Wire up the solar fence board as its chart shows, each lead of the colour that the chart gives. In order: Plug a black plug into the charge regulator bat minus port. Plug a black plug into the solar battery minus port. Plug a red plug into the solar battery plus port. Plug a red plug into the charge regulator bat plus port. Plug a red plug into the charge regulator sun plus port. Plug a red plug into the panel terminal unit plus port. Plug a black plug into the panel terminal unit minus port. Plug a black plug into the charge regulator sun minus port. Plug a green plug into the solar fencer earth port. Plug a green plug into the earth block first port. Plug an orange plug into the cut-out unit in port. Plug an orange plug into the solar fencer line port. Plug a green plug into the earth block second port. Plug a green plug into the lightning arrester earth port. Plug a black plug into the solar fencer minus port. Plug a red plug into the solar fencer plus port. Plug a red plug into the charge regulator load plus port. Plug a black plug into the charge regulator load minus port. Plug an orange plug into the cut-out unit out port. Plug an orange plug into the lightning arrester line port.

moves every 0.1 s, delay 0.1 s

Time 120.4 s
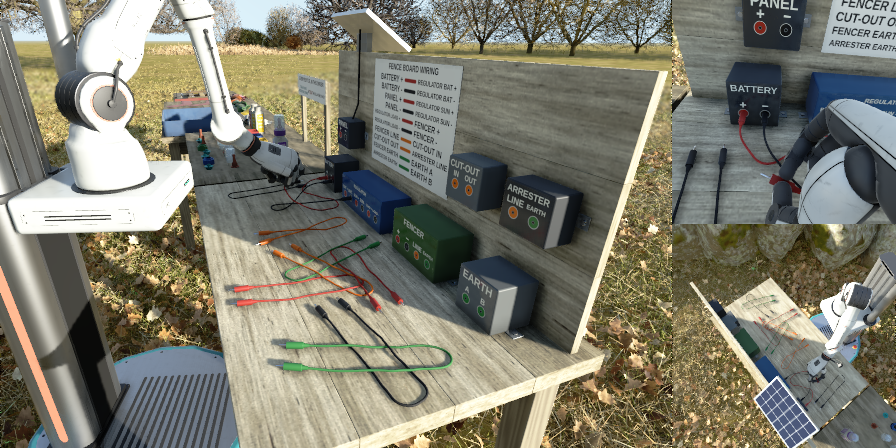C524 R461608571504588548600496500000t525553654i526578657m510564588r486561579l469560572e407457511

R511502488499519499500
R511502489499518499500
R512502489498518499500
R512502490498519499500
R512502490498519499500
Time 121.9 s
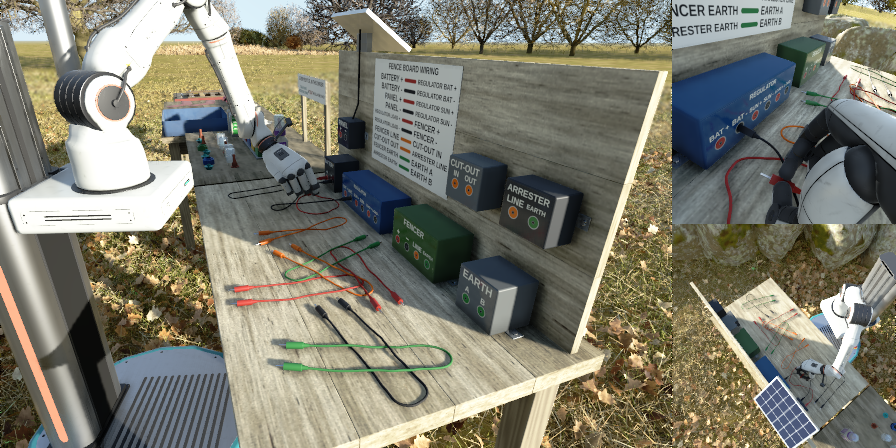C524 R483613554540590514549491413000t525553654i526578657m510564588r486561579l469560572e410471527

R512505499499514500500
R508503500499510500500
R503501500500505500500
hold
Rt504523487i505479486
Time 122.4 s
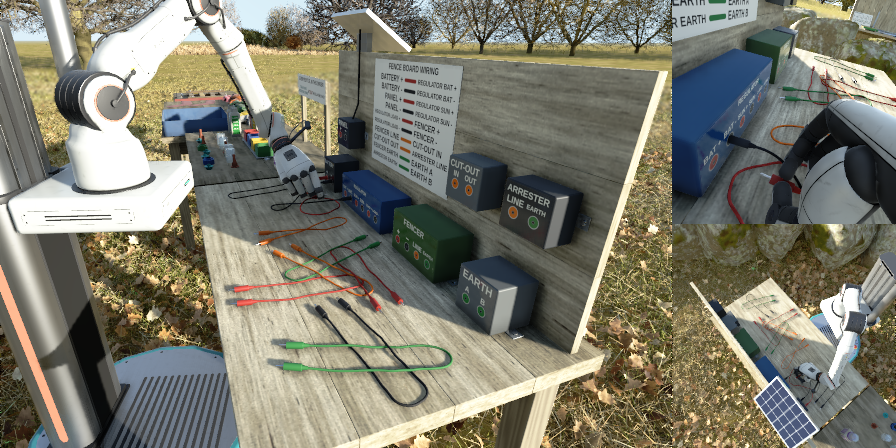C524 R488616553541591502528489405000t525553654i526578657m510564588r486561579l469560572e415479531

Rt503519490i503483489m500501499r499501498l500500499
R501499500t503514492i503487492m500501498l500501498
R506500502499498502500t502511494i502490494l500501499
R512500503498497504500i499489494m500499500
R516500504498496505500m500499501r500500501l501499501
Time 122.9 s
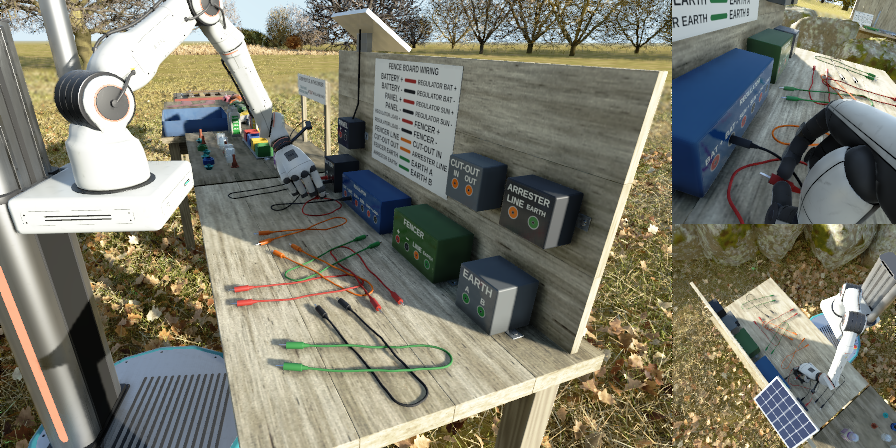C524 R489616554540592502529489405000t526553654i528578657m510565587r485562578l468560570e415479531

R516500505499496504500
R517500506t502513494i502489494m500500501l501499501
R518499506500499500500t502512494
R515499505t502511494i502490494
R510498503
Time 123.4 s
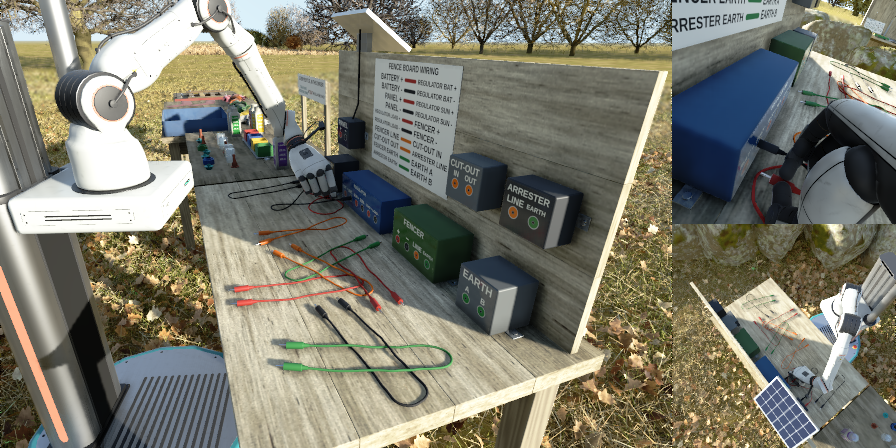C524 R499617557534594502534489407000t525553655i526578657m510564588r485562579l468559571e420483531

R507499501
R505499501
R504499501m500500501l501500501
R504498501
Rt502514493i502488493
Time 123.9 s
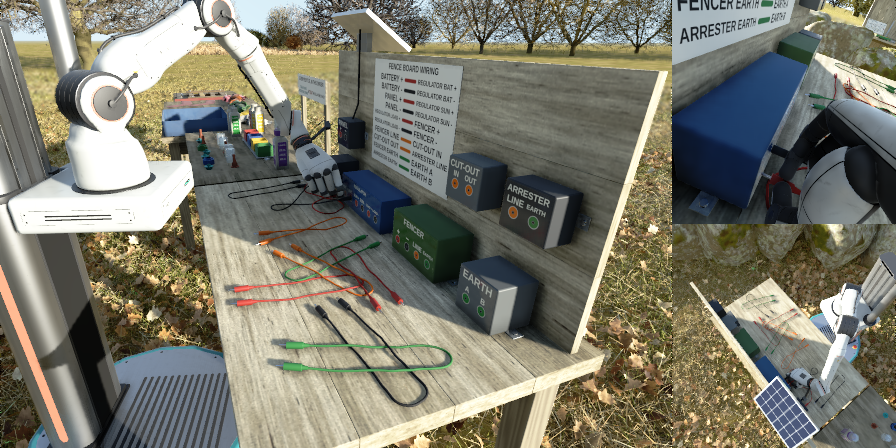C524 R503617558535594502535489407000t525552654i526578656m510564588r485562579l468559572e422485531

Rt502513494i502489494
Rt503515492i503487492
Rt503518491i503484491
Rt504521488i504481488
R500498500501499500500t503523487i502478486
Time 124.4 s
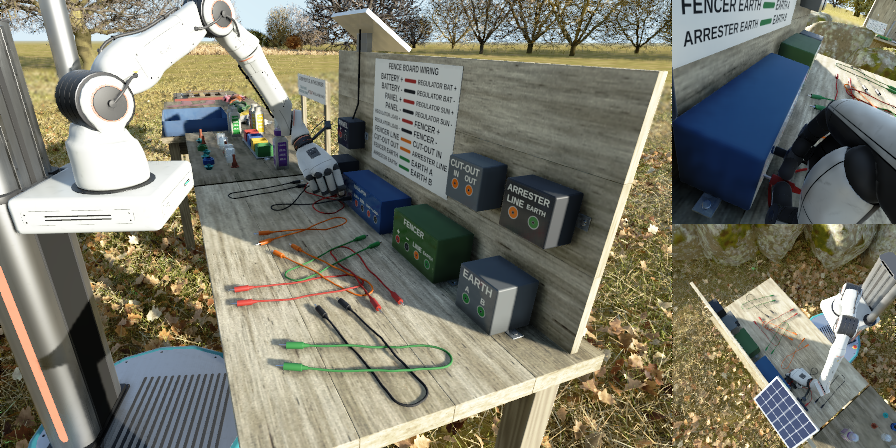C524 R504617558535594502535489407000t526553654i528578657m510564589r485562579l468560572e422486531

R500497501500498500500t504524486i501477484
R501498499t505521488i503480487m500500499
R502498500t504517491i502484490m500501497r500501498l500501498
R504498500t504513493i502488493m500501498l500501499
R506498502t503516492i500484490r500500499
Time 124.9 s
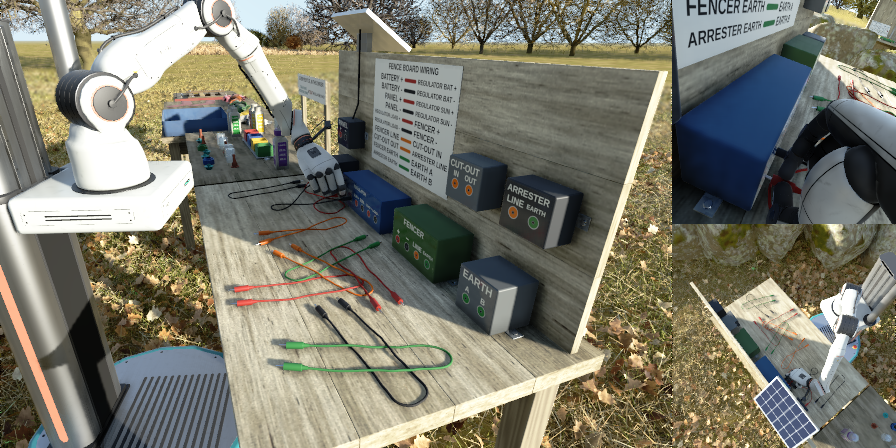C524 R504616558535594502536489407000t525553654i529578657m510564588r485562579l468560572e422485531

R507498503t504518490i496481486m500499501l501499501
R505499501t505521489i502480487m500499502r500499501
R504499500t506523487i504479486
R503499500t506525486i504478486l501500501
Ri504478485
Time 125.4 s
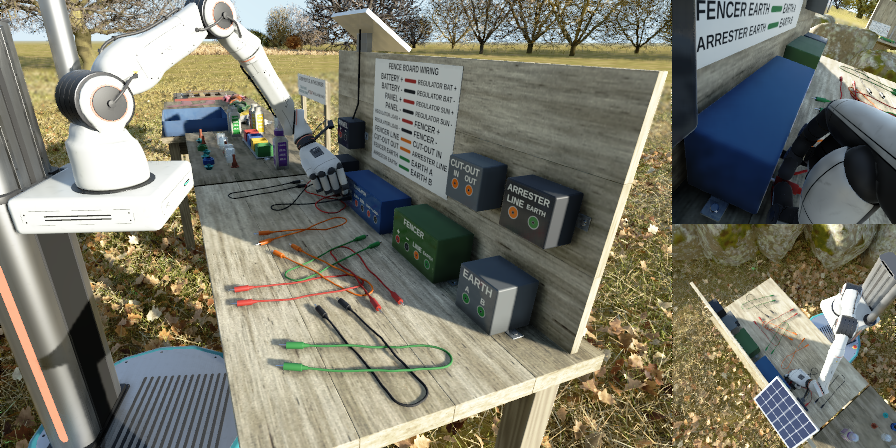C524 R506616559535594502536489407000t524553654i527578657m510564588r486561579l468559571e423486531

hold
hold
R503499499
R504499499
R505499500
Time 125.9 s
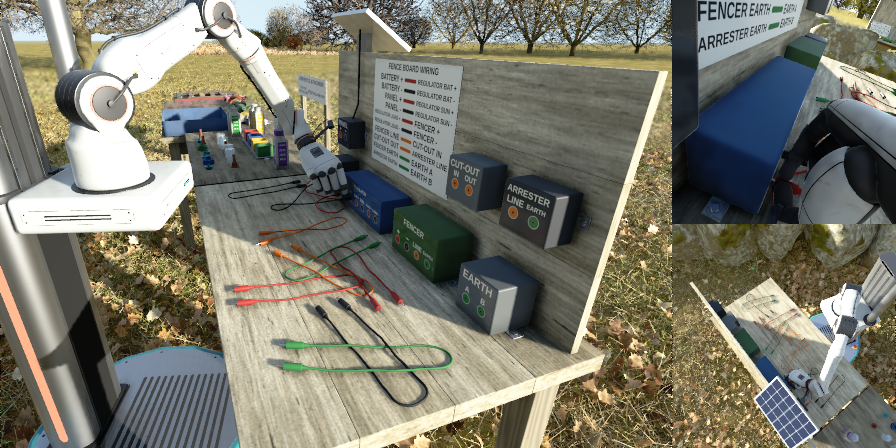C524 R506616560535594502536489407000t524553654i526578656m510564589r486561579l469560572e423486531

R506499500
R505499500
R505498500
R505497501
R505496501
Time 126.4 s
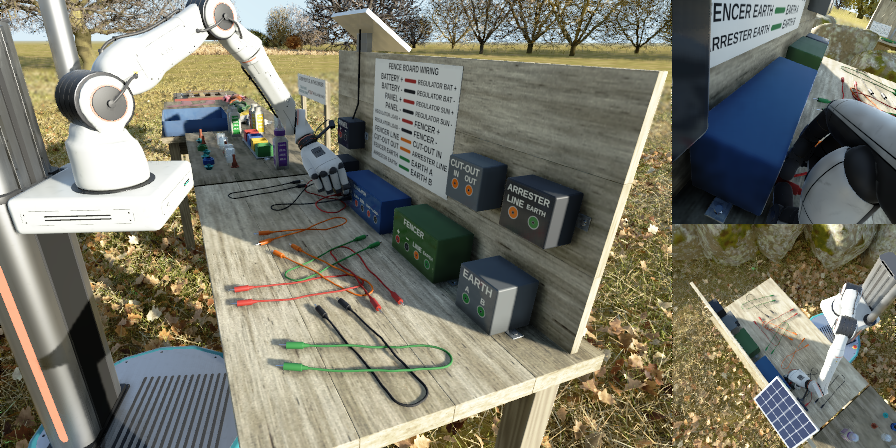C524 R507616560535594502536489408000t524553654i526578656m510564589r486561579l469560572e424487531

R506499500
R506501498
R506500499t504524486i505477485
hold
R505499500
R505499500501500500500
hold
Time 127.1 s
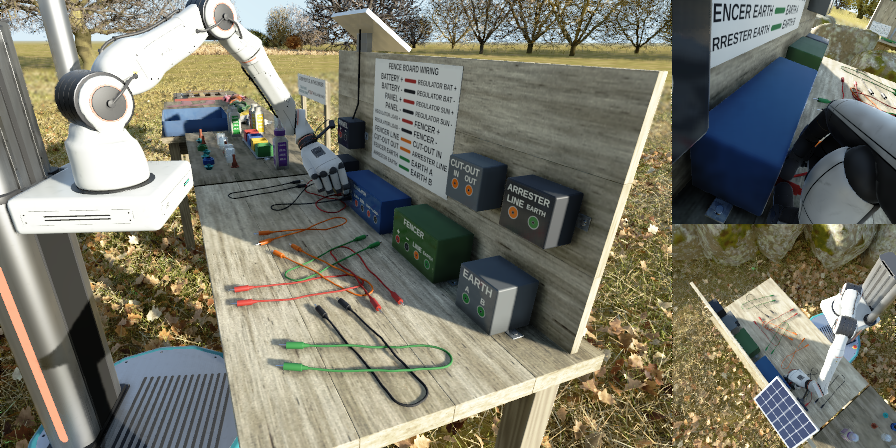C524 R507616560535594502536489407000t524553654i526578656m510564589r486561579l469560572e424487531

hold
R504499500
R502499500
R499499499
R498499498
R498499498
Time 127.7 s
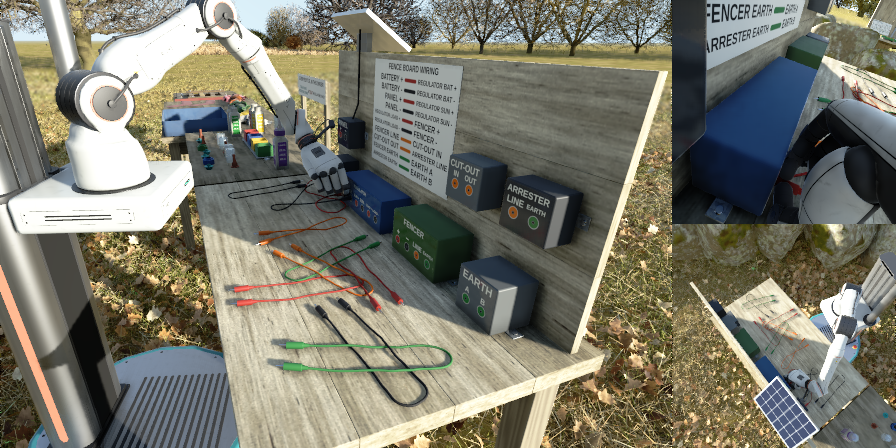C524 R507616560535594503536489407000t524553654i526578656m510564589r486561579l469560572e423487531

R498499498t504522488i505479487
Rt504524486i505477485
R498499498
Rt503519490i504482489
R500499499t501506497i501494497
R502499500t500499500i500501500
Rt500498500
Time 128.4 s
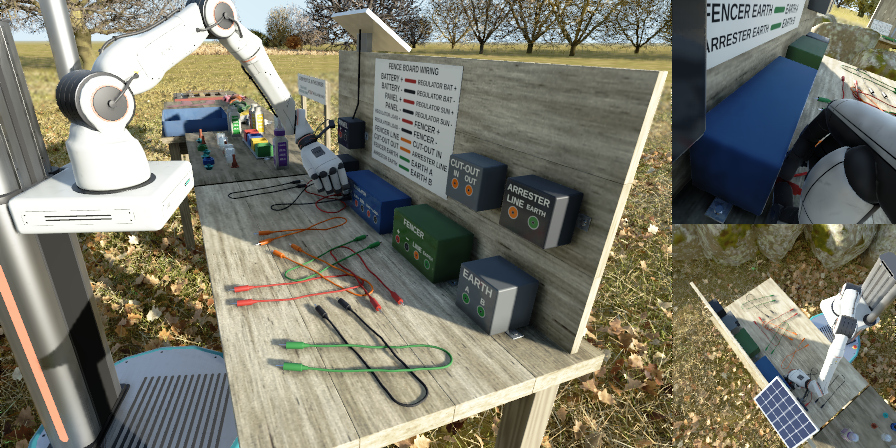C524 R507616560535594503536489407000t524553655i526578657m510564589r486561579l469560572e423486531

Ri500502500
R500500499t501497500i500503500
Rt500494500i499508500m500499503r500499502l500499502
Rt500492500i498511500m500499508
Rt500495500i498510500m499499508r500497508l501497507
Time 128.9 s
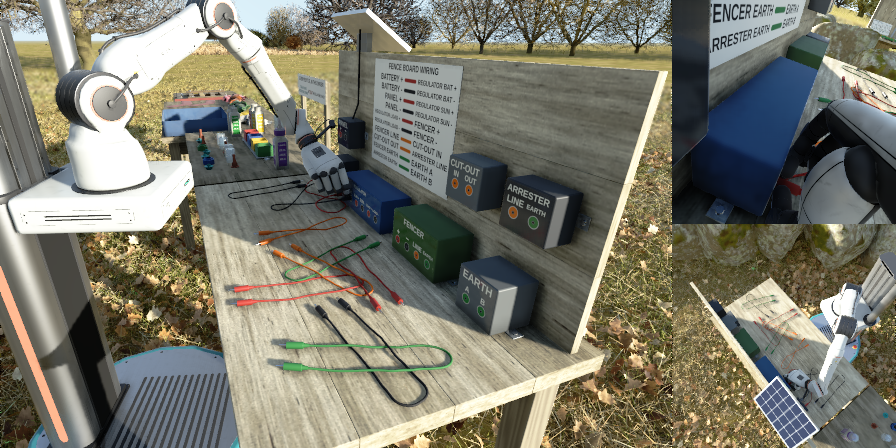C524 R508616560535594503536489407005t524547655i526583656m510563590r486561580l468559573e424487531

Rt501499500i499508501m499500509r500498505l501498504
R498498499t501500500i499505500m499500508r500498509l501498508
R494490497t500499500i499505500m500498506r500499507l501499506
R491481492500501500500i500501500m500499504r500499506l501499506
R490475478501506500500i500497500m500500502
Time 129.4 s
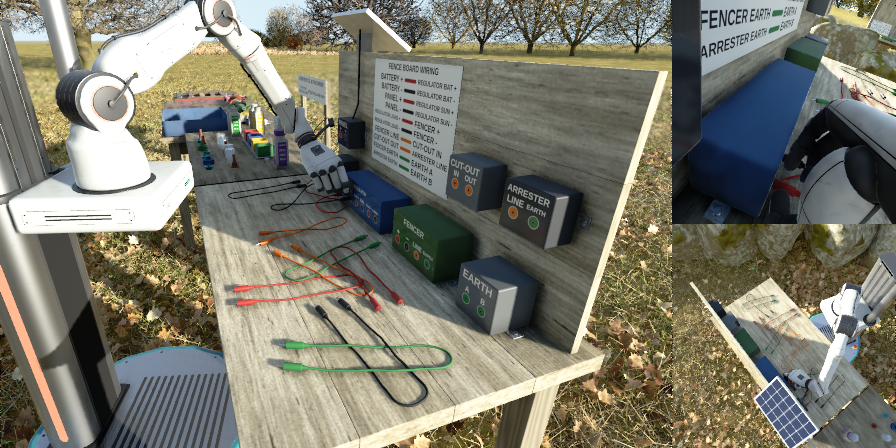C524 R506614559535594503536489407014t525543654i524595656m509562603r486557592l469556583e423485530

R491475463501511500500r500500501
R495479452501513500500i500497500m500500501r500500501
R499485448501514500500m500500501
R501489446501514499500
R502491445501514499500
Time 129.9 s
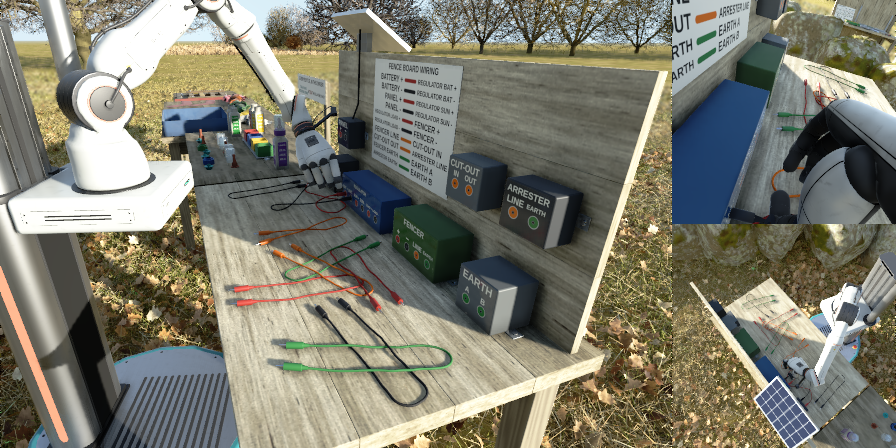C524 R503603537536593498516492402013t524542654i524592656m509561605r486557594l470555585e421472520

R502493446500514499500i500499500
R503495445500514499500
R504497445500514499500
R504498445501514499500
R503499446501514499500
